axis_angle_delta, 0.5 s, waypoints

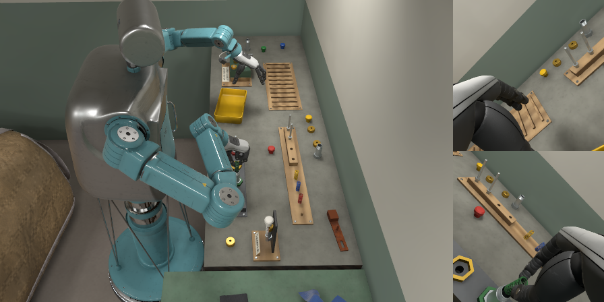R 373 -45 131, 2 3 -100, 99 13 2, 3, tips 16 32 124, 16 56 125, 7 46 62. L 429 380 167, 0 0 -100, -100 0 0, 96, tips 15 12 123, 21 -106 124, 4 -106 125. Base. Camera 339 -998 1139, 0 71 -71, 100 -1 -1

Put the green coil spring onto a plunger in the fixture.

right position: -0.1 -0.1 -1.0; gripper: 0.0; thumb: 0.2 0.9 -0.2; index: 0.2 -1.0 -0.3; middle: 0.0 0.0 0.0
left position: 0.0 0.0 0.0
base: 0.0 0.0 0.0
